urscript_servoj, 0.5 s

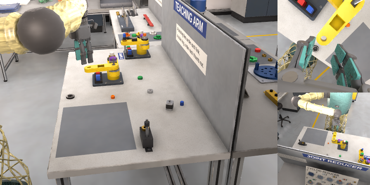R joints 100 27 85 116 -82 -86 63, 601 48 181, 1 0 -100, 41 -91 0, 50. Torso joints 662. Base. Camera 699 -1199 652, 9 88 -47, 99 -12 -2
servoj([1.7453, 0.4788, 1.4887, 2.0159, -1.4394, -1.5035, 1.1024])
rq_move(142)
set_torso([0.662])
set_base([0.000, 0.000, 0.0000])

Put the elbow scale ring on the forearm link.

servoj([1.6266, 0.4958, 1.3962, 2.1880, -1.6168, -1.4267, 0.6544])
rq_move(135)
set_torso([0.664])
set_base([0.000, 0.000, -0.0001])
